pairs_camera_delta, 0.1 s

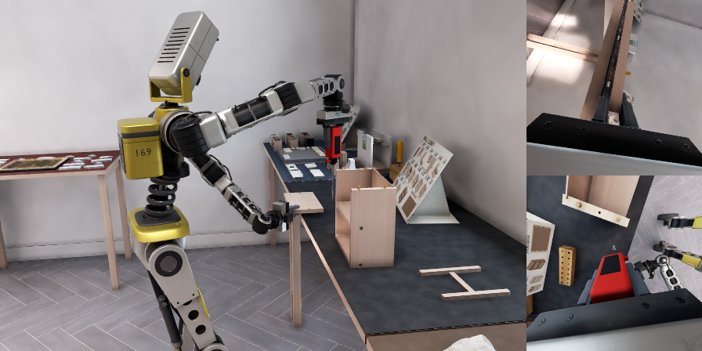R 245 -110 1635, 4 97 26, -84 17 -52, 42. L 132 139 1872, 66 -19 73, -3 -97 -23, 16. Base. Camera 1432, -3 -97 -25

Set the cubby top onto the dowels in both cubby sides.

R: position x=-1 y=-1 z=-1 rotation rx=+0.0 ry=+0.0 rz=-0.1 grip=-10 | L: position x=-8 y=-16 z=-6 rotation rx=+1.2 ry=+6.4 rz=+1.2 grip=-16
